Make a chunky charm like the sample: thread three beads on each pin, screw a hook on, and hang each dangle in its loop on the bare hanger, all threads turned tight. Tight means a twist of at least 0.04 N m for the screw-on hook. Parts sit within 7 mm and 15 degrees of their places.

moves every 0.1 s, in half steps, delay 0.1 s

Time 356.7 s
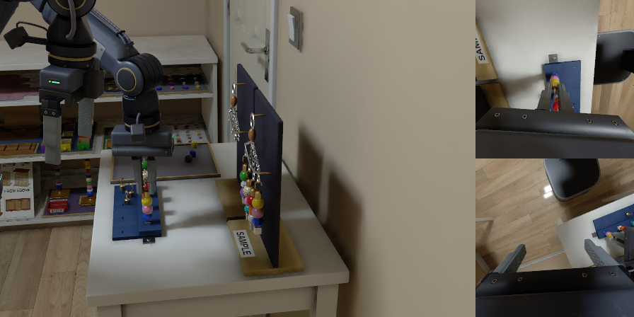C523 R441584464488599500514502599110e373504452 L460628517500600500400500502011e400529548

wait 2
L498500502500522500500
L498500502500548500500
L498500502500576500500
L498500502500596500500
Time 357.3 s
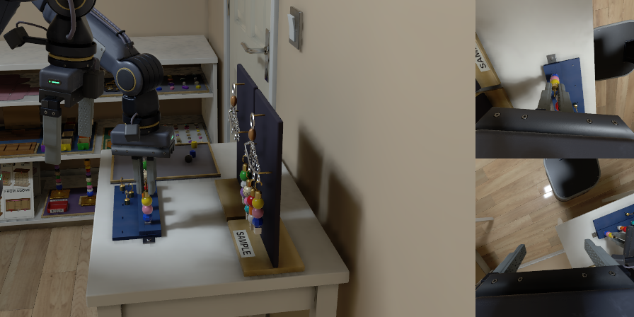C523 R441584464488599500514502599110e373504452 L460628517500600500402500518011e401529549

L498500502500606500500
L498500502500608500500
L498500502500608502500
L496500502500606502500
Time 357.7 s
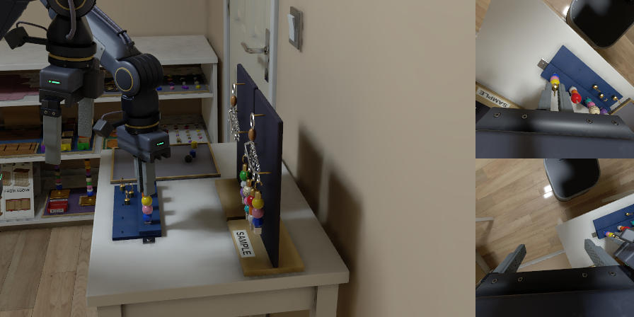C523 R441584464488599500514502599110e373504452 L460628517501600500440500580011e404530555

L496500502500608500500
L498500504500608500500
L498500502500608500500
L498500502500606502500
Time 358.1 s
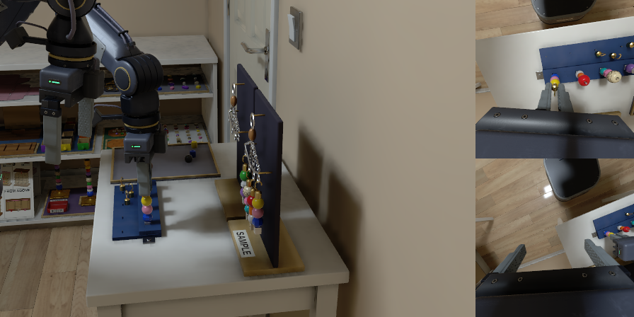C523 R441584464488599500514502599110e373504452 L460628517500600500515500599011e407531562

L498500502500606500500e520520529
L498500502500608500500
L498500502500606500500
L498500502500608500500
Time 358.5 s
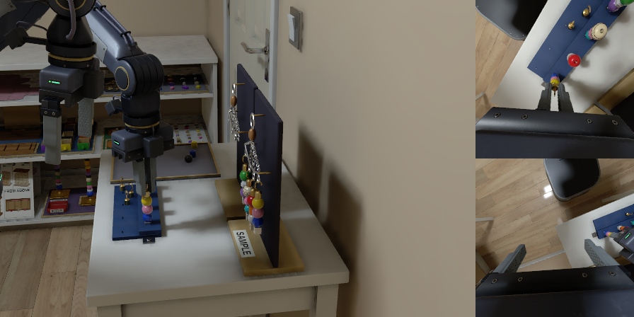C523 R441584464488599500514502599110e373504452 L460628517500600500580500559011e411535568

L498500502500606500500
L498500502500608500500
L498500502500606500500
L498500502500606500500
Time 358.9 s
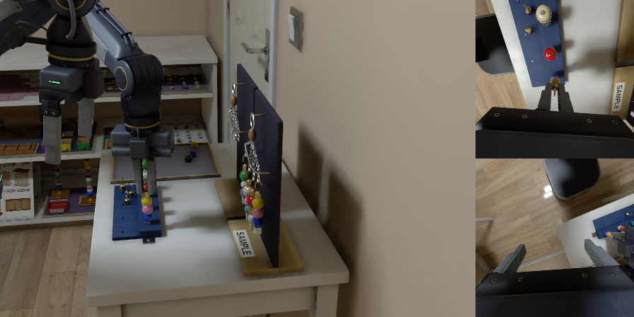C523 R441584464488599500514502599110e373504452 L460628517500600500599500484011e413538572

L498500502500606502500
L498500502500604502500
L498500502500594500500
L498500502500582500500
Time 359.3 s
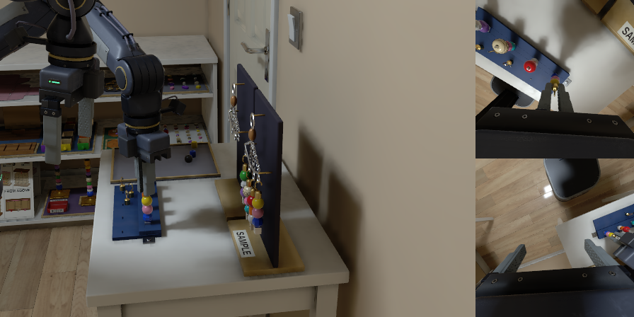C523 R441584464488599500514502599110e373504452 L460628517499600500559501419011e416542576

L498500502500564500500
L498500502500548500500e507516510
L498500502500536500500
L498500502500526500500
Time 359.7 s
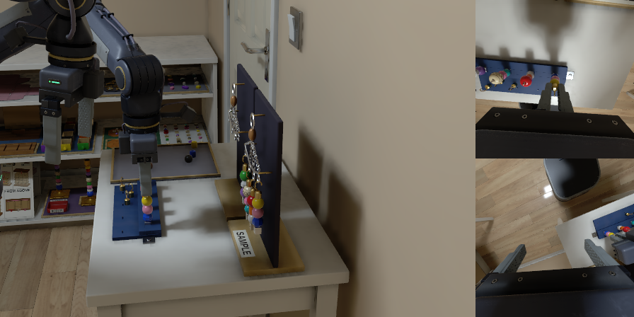C523 R441584464488599500514502599110e373504452 L460628517500600501514501401011e417544578

hold
L496500502500504500500
hold
L498500502
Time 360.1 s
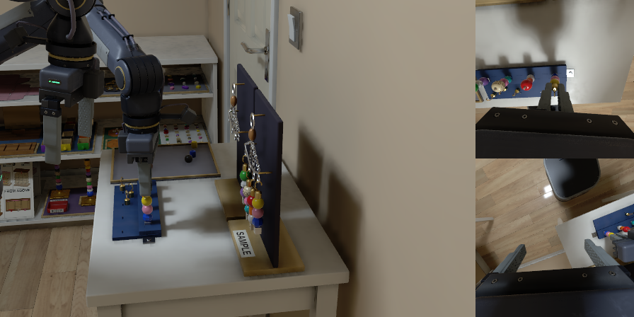C523 R441584464488599500514502599110e373504452 L460628517500600501502501400011e417545579

L498500502500502500500
L498500502500514500500
L498500502500526500500
L498500500500532500500
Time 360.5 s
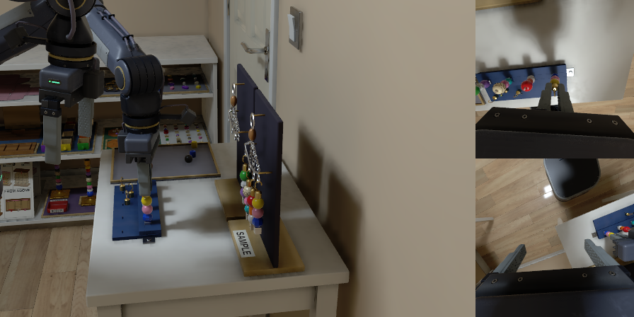C523 R441584464488599500514502599110e373504452 L460628518500600501495501400011e418546579

L500500500500532500500
L498500502498520500500
L498500502
L498500502500502500500
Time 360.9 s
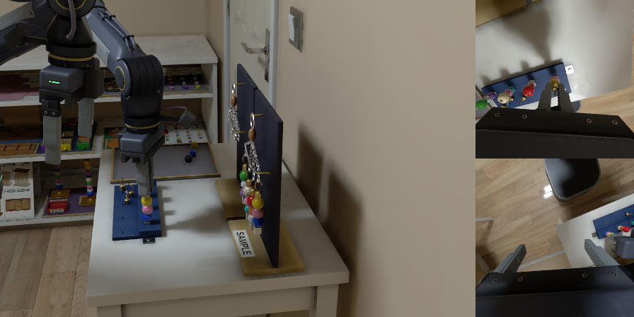C523 R441584464488599500514502599110e373504452 L460628517500600500478500403011e418547579

hold
L498500502500500500510
hold
hold
hold
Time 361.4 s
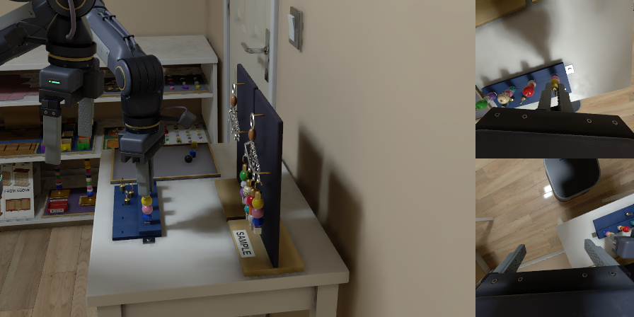C523 R441584464488599500514502599110e373504452 L460628517500600500477500403011e418547579

hold
hold
L498496500
L498486500
L498474502
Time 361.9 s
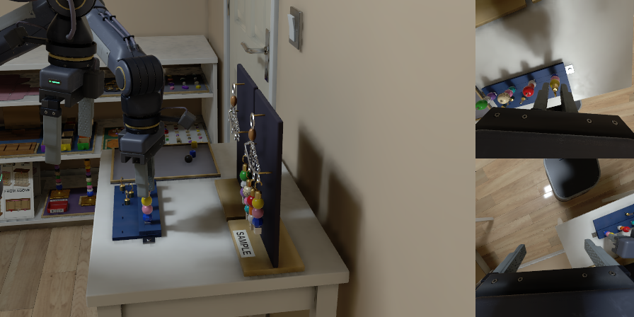C523 R441584464488599500514502599110e373504452 L460628517500600500477500403021e418547579

L498464504500498500500
L496462504500490500500
L494468508500470498500
L489478515500450498500
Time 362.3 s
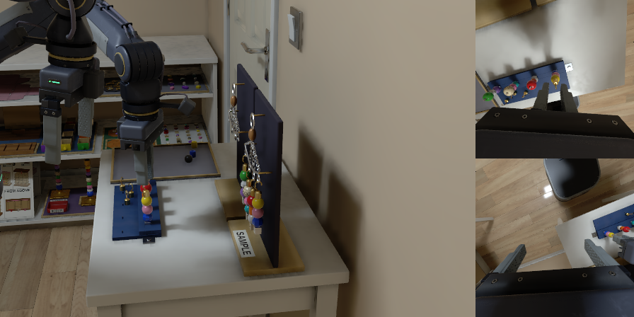C523 R441584464488599500514502599110e373504452 L460621518500600500483500401021e417544580

L485488523500426500500
L482492529500408500500
L482494531500398500500
L480494533500392500500e479470515
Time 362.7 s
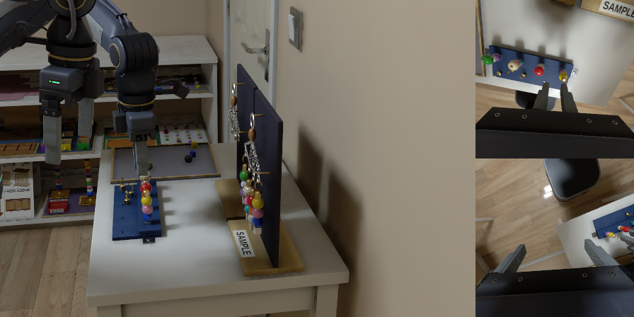C523 R441584464488599500514502599110e373504452 L457619523500600500540500408021e413537582

L480496531500394500500
L480498531500394500500
L480500531500392500500
L480500533500392500500
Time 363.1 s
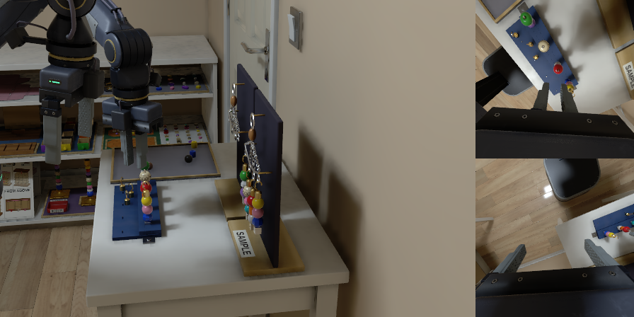C523 R441584464488599500514502599110e373504452 L453618529500600500593500463021e408530584

L480502531500394500500
L480506531500392500500
L480512531500394500500
L480516531500394500500
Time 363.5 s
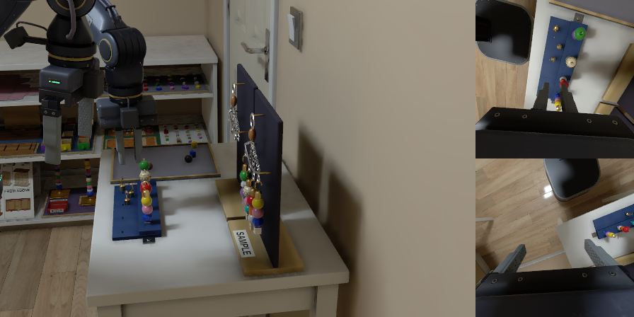C523 R441584464488599500514502599110e373504452 L449620536500600500591500541021e402523584

L482526529500400500500
L482538529500406500500
L487550523500428500500
L489556515500448500500
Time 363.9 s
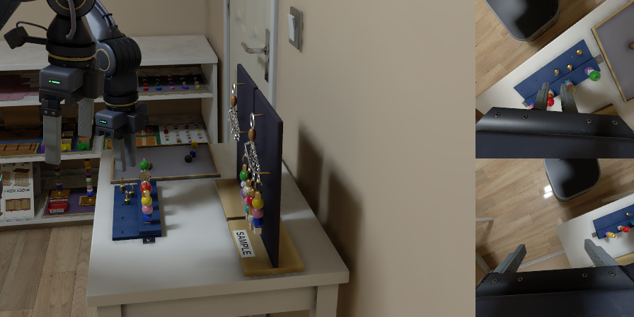C523 R441584464488599500514502599110e373504452 L446627542500600500543500590021e398520582

L494548508500472500500
L496534504
L498516502
L498504502
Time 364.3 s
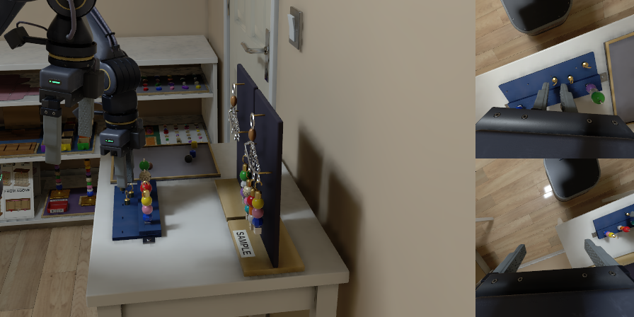C523 R441584464488599500514502599110e373504452 L445636543500600500526500596021e401522579

hold
hold
L498508500
L498518500
L498530500
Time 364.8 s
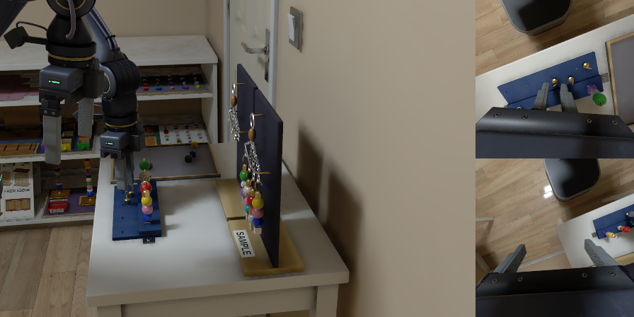C523 R441584464488599500514502599110e373504452 L445637543500600500527500596021e402523578

L498538500
L498534502500500500500
L498524502
hold
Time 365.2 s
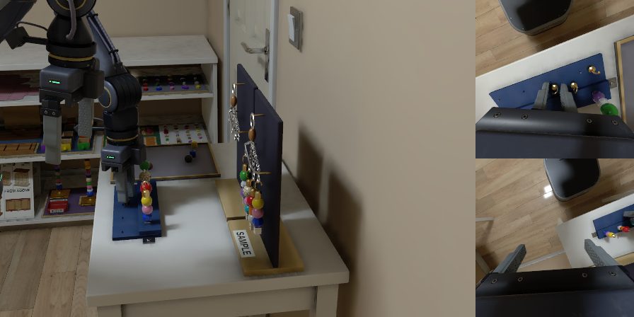C523 R441584464488599500514502599110e373504452 L445645543500600500527500596021e405527576

hold
hold
L498500500500500500479
hold
hold
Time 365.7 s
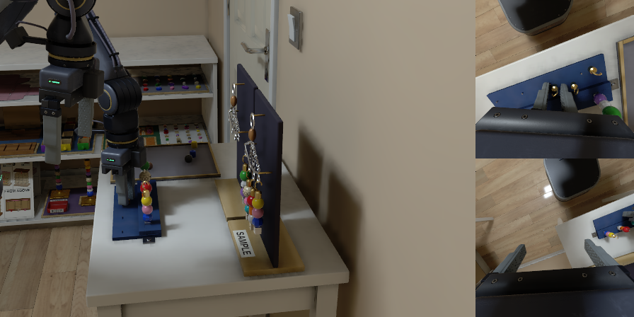C523 R441584464488599500514502599110e373504452 L445646543500600500527500596021e406528576

L498498502
hold
hold
hold
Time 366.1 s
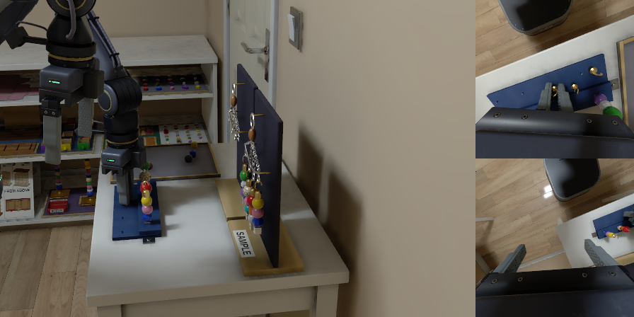C523 R441584464488599500514502599110e373504452 L445646543500600500527500596011e406528576

hold
L498486502
L498470502
L498444500
L498422500500498500500
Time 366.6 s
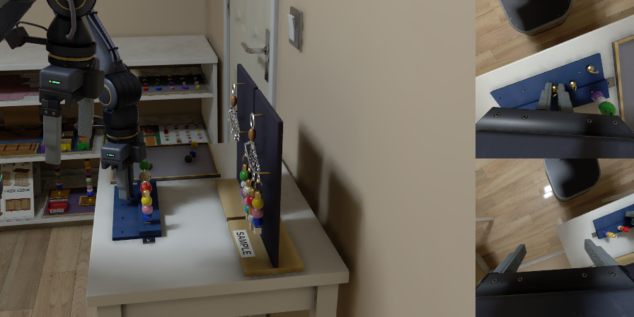C523 R441584464488599500514502599110e373504452 L445642543500600500527500596011e404526577

L500416498500492500500e467466522
L504420496500484500500
L513438491500462500500
L519458483500438500500
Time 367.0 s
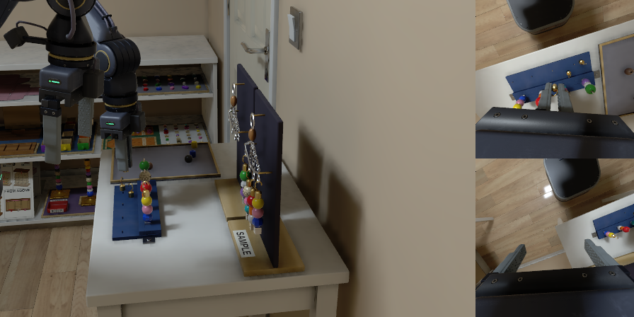C523 R441584464488599500514502599110e373504452 L446624542500600500518500598011e397519580

L525476477500416500500
L530488474500402500500
L530496472500398500500
L530500474500400500500
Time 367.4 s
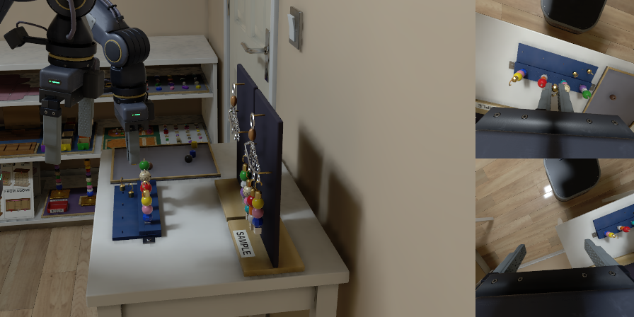C523 R441584464488599500514502599110e373504452 L452620537500600500455500590011e396518573

L525504477500416498500
L517506483500438498500
L508508492500464498500
L502510498500482500500
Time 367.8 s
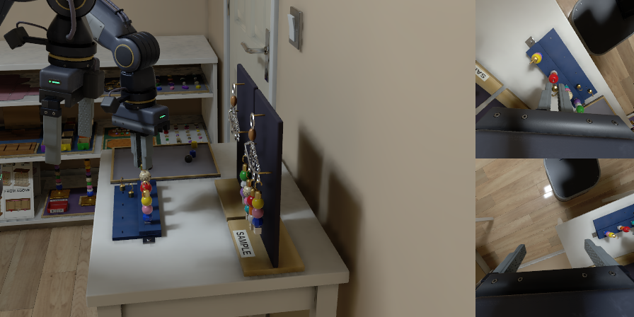C523 R441584464488599500514502599110e373504452 L457621532500600500415500552011e397521563

L500508502
hold
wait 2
L498500502
L498504502500504500500
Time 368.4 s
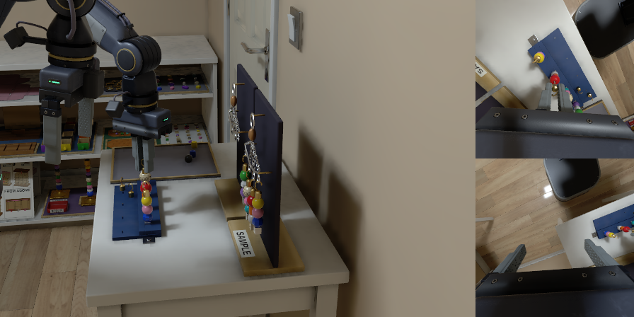C523 R441584464488599500514502599110e373504452 L457623532500600500412500548011e398522562

L498508502500506500500
L498510502500506500500
L498510502500506500500
L498508502500506500500
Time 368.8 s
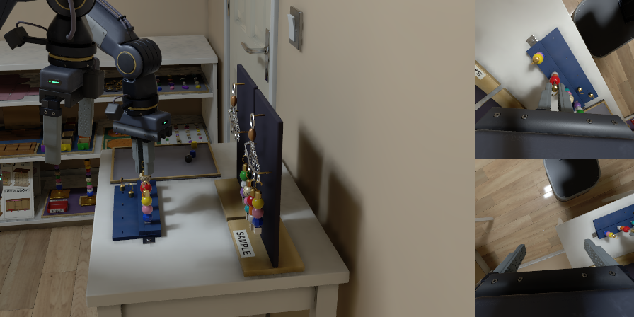C523 R441584464488599500514502599110e373504452 L457624532500600500414500551011e399523562

L498508502
L496508500
L496510500
L498510502
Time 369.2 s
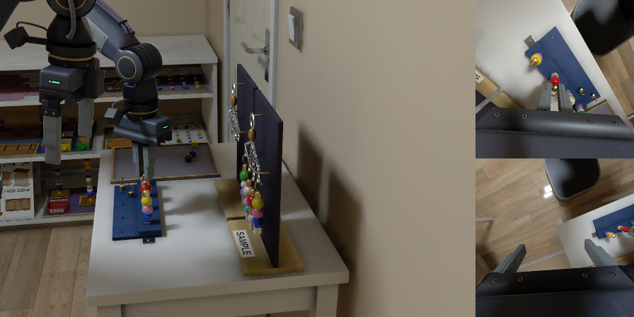C523 R441584464488599500514502599110e373504452 L457627532500600500415500553011e400523561

L498506502
hold
hold
L498500502498524500500
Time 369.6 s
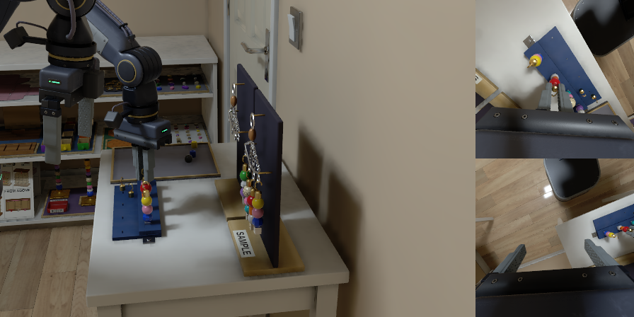C523 R441584464488599500514502599110e373504452 L457628532500600500415500553011e400524561

L498500502498550500500
L498500502500578500500
L498500502500600500500
L498500502500610500500
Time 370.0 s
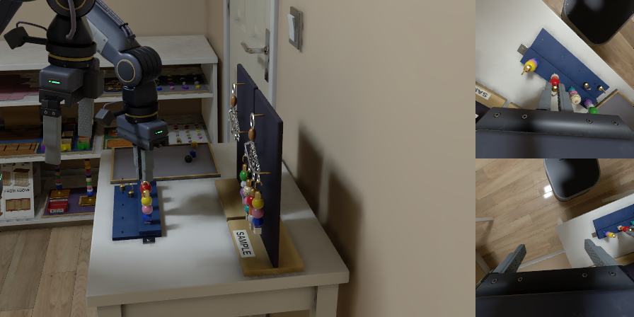C523 R441584464488599500514502599110e373504452 L457628532500600500438500578011e401524564

L498500502500612500500
L498500502500612500500
L500500502498612500500
L500500502500612500500
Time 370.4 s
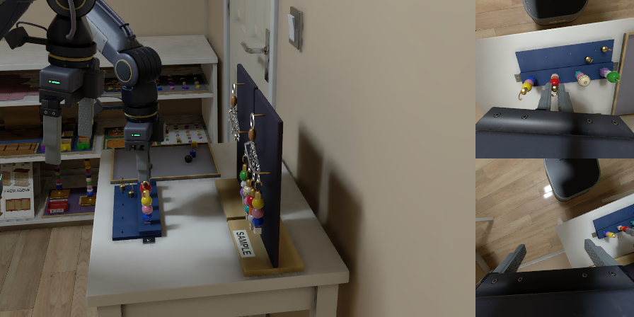C523 R441584464488599500514502599110e373504452 L457628532500600500514500599011e404526571

L498500502500610500500
L498500502500612500500e518522535
L498500502500612500500
L498500502500610500500
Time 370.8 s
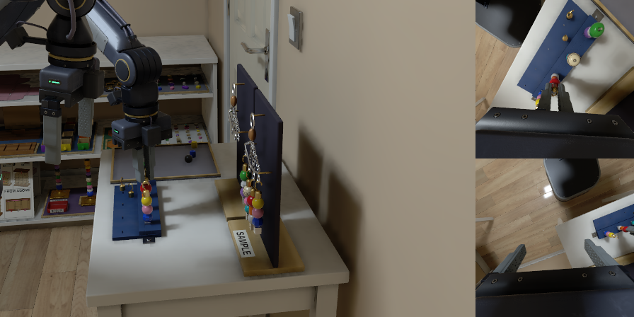C523 R441584464488599500514502599110e373504452 L457628532500600500583500556011e408530578

L498500502500610500500
L498500502500614500500
L498500502500612502500
L498500502500612502500
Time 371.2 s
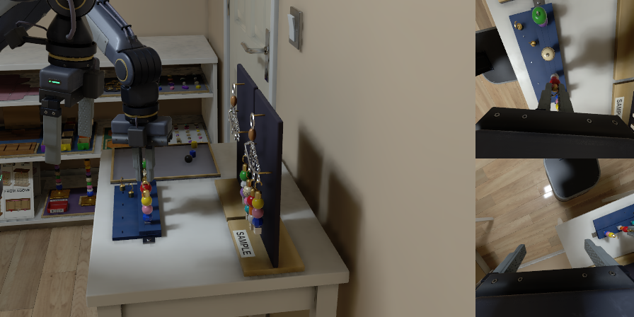C523 R441584464488599500514502599110e373504452 L457628532500600500597500478011e410534584

L498500502500610500500
L498500502500612500500
L498500502500606500500
L498500502500590500500
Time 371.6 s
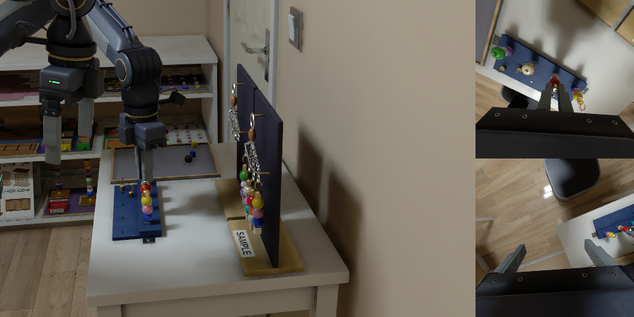C523 R441584464488599500514502599110e373504452 L457628532500600500550500413011e413538589

L498500502500564500510
L498500502500536500500
hold
hold
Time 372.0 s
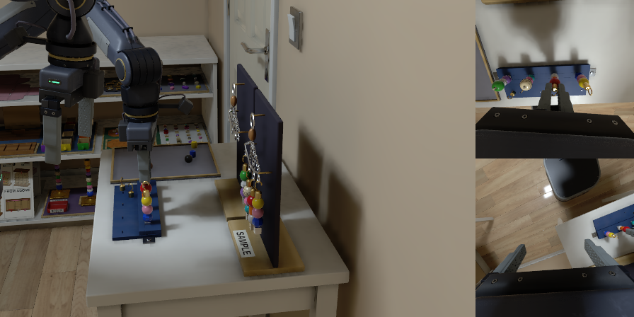C523 R441584464488599500514502599110e373504452 L457628532500600500502500400011e414541591

hold
hold
L498498500500496500500e504506502
L498498500500478500500
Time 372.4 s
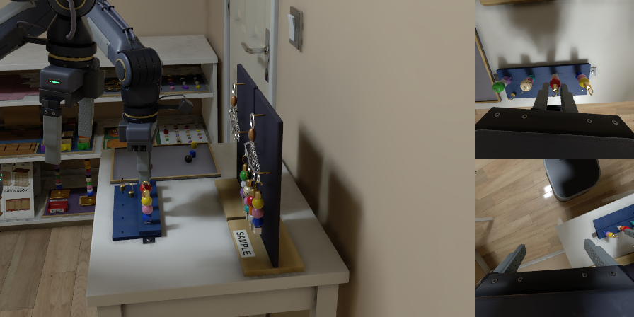C523 R441584464488599500514502599110e373504452 L457628532500600500502500400021e414541591

L498498502500454500500
L498498500500424500500
L498498500500404500500
L498498502500392498500
